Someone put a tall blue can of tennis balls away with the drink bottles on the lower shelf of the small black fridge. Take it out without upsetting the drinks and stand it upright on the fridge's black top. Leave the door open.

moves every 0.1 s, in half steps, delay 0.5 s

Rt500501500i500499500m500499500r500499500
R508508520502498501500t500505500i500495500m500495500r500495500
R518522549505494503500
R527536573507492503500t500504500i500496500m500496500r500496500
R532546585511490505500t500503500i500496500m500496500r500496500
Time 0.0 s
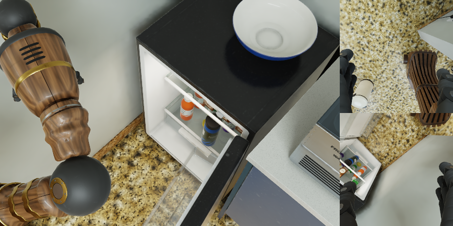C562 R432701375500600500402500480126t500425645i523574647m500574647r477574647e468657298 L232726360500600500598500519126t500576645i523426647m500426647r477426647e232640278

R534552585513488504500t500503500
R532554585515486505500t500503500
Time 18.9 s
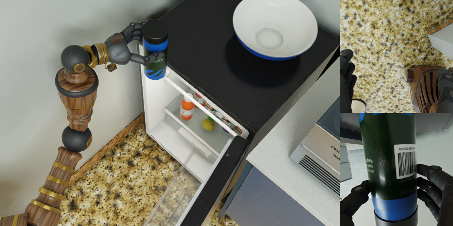C562 R492731430588523543456500590067t500453645i523537646m500537646r477538647e429800383 L232826360500600500598500519126t500576645i523426647m500426647r477426647e232740278

hold
R520500514
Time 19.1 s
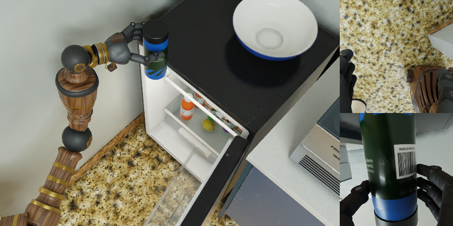C562 R492731430588522543456500590067t500453645i523537646m500538646r477538647e429800383 L232826360500600500598500519126t500576645i523426647m500426647r477426647e232740278

R544506533500496500500
R563512544500494500500
R571514550501494498500
R572512553501494498500
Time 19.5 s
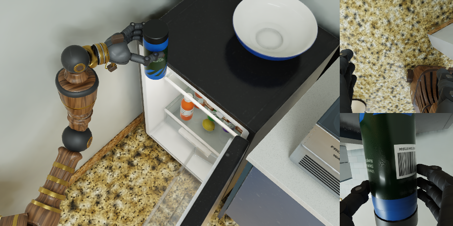C562 R492731430588522543456500590067t500453645i523537646m500538646r477538647e429800383 L232826360500600500598500519126t500576645i523426647m500426647r477426647e232740278

R570512554500494500500
R565510549500494500500
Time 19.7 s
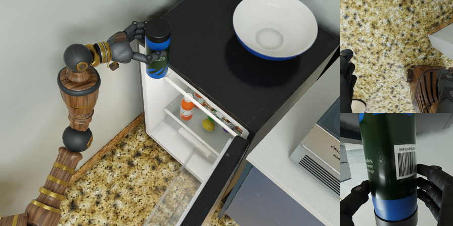C562 R495731433587522543456500590067t500453645i523537646m500537646r477538647e430800383 L232826360500600500598500519126t500576645i523426647m500426647r477426647e232740278

R557508543501494498500
R549510537
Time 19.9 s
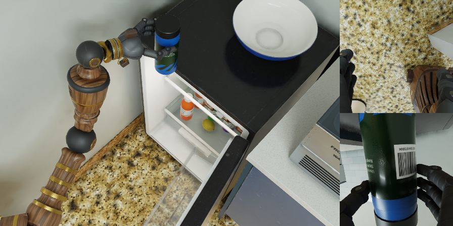C562 R505734439586522545453500589067t500453645i523537646m500537646r477538647e435798381 L232826360500600500598500519126t500576645i523426647m500426647r477426647e232740278

R541514529503496499500
R526518519
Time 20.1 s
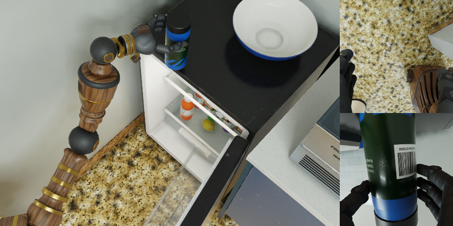C562 R513736446585523547452500588067t500453645i523537646m500537646r477538647e437794379 L232826360500600500598500519126t500576645i523426647m500426647r477426647e232740278

R514522511
R505520507
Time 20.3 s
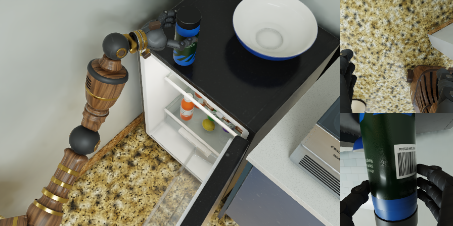C562 R520737451584523549450501587067t500453645i523537646m500538646r477538647e438789377 L232826360500600500598500519126t500576645i523426647m500426647r477426647e232740278

R502512501
R499508497498498499500
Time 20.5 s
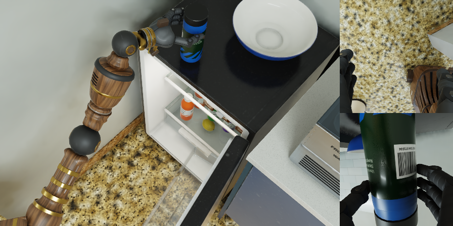C562 R524739454584523549449500586067t500453645i523537646m500538646r477538647e439787376 L232826360500600500598500519126t500576645i523426647m500426647r477426647e232740278

hold
hold
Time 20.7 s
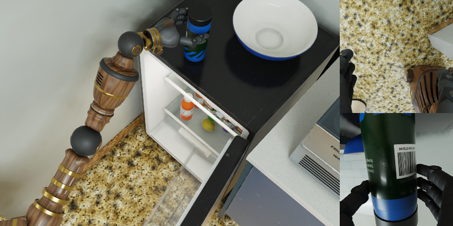C562 R526742455584522550449500586067t500453645i523537646m500537646r477538647e440786375 L232825360500600500598500519126t500576645i523426647m500426647r477426647e232740278

hold
R500504504t500513499i500493499m500493499r500493498
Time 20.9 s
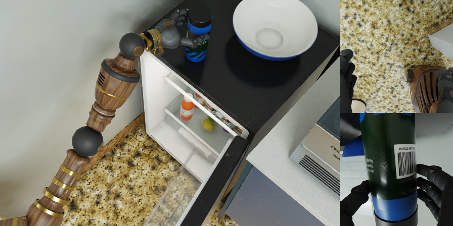C562 R527743456584521550448499586067t500453645i523537647m500538646r477538647e441789375 L232826360500600500598500519126t500576645i523426647m500426647r477426647e232740278

R500500504t500504500i500498500m500498500r500498500 L500498500
R501498503499500502500t500499500i500501500m500501500r500501500
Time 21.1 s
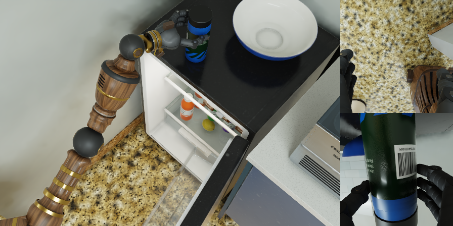C562 R527744456583521551448500585067t500452645i523537647m500537646r477538647e442790375 L232826360500600500598500519126t500576645i523426647m500426647r477426647e232740278

R497498501t500498500i500503500m500503500r500502500
R491498496t500497500i500504500m500504500r500504500
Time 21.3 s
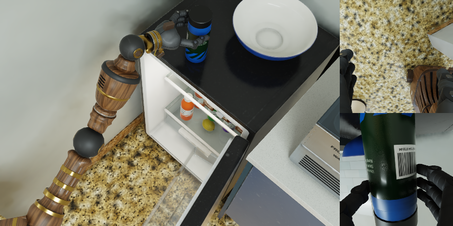C562 R527744455583521551448500585067t500452645i523537647m500537646r477538647e442790375 L232826360500600500598500519126t500576645i523426647m500426647r477426647e232740278

R483496489t500497500i500505500m500505500r500505500
R469492481t500488500i500516500m500516500r500516500
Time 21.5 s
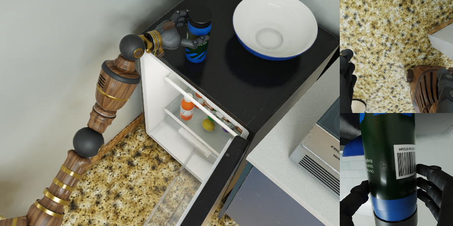C562 R527743456583521551448500585068t500452645i523537647m500537646r477538646e442790375 L232826360500600500598500519126t500576645i523426647m500426647r477426647e232740278

R458490473t500481500i500522500m500521500r500523500
R445490467t500480501i500524500m500522500r500526500
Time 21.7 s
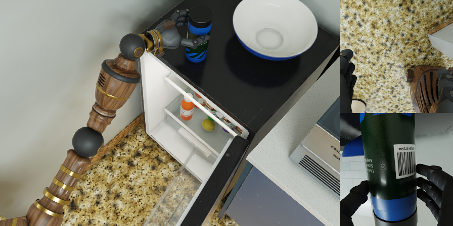C562 R527743456583522551448500585070t500450645i523538647m500538646r477539646e441789375 L232825360500600500598500519126t500576645i523426647m500426647r477426647e232740278

R437488461t500485500
R435486460t500493499i500511499m500512499
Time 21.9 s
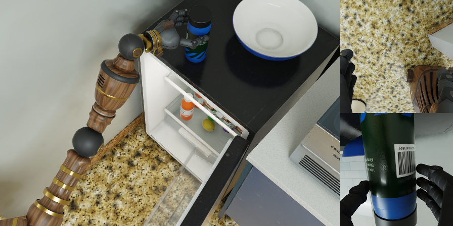C562 R525743455583522551448500585075t500449645i523540647m500541646r477541646e441791376 L232825360500600500598500519126t500576645i523426647m500426647r477426647e232740278

R441486462m500507500
R449490468
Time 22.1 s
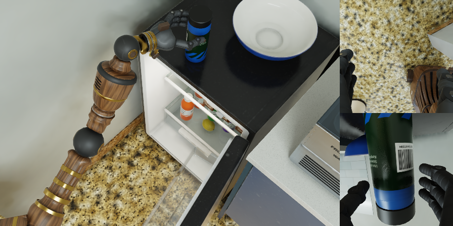C562 R521742453583522551448500585086t500444645i523547647m500548647r477548647e441793377 L232825360500600500598500519126t500576645i523426647m500426647r477426647e232740278

R460492476t500500499
R480494486i500501500
